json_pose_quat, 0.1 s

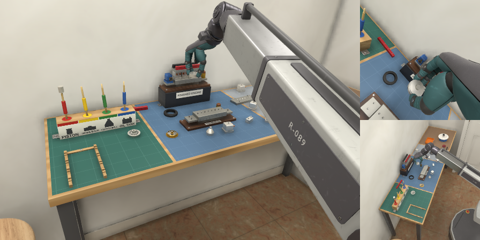R 828 57 188, -1 0 -100, 87 50 -1, 26, tips 15 25 122, 25 66 123, 6 66 123, -8 29 65, -16 31 57. Base. Camera -29 282 475, 86 -18 -48, -18 -98 4
{"arm": {"position": [0.828, 0.057, 0.188], "rotation": [0.006, -0.501, -0.865, 0.004], "gripper": 0.026, "thumb": [0.015, 0.025, 0.122], "index": [0.025, 0.066, 0.123], "middle": [0.006, 0.066, 0.123], "ring": [-0.008, 0.029, 0.065], "little": [-0.016, 0.031, 0.057]}, "base": [0.000, 0.000, 0.000]}

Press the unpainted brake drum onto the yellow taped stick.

{"arm": {"position": [0.821, 0.109, 0.193], "rotation": [0.006, -0.516, -0.856, 0.002], "gripper": 0.012, "thumb": [0.017, 0.042, 0.117], "index": [0.023, 0.057, 0.121], "middle": [0.005, 0.059, 0.120], "ring": [-0.008, 0.029, 0.063], "little": [-0.016, 0.031, 0.058]}}
